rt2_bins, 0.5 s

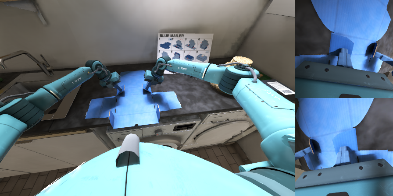R 606 -79 45, 20 39 -90, 3 -92 -39, 0. L 614 99 47, 21 -39 -90, -5 -92 39, 0. Base. Head -8 47. Camera 108 -11 478, 67 -9 -73, -14 -99 0

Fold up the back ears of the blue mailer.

0 128 137 115 129 127 128 254 128 120 114 128 128 128 255 128 128 128 128 128
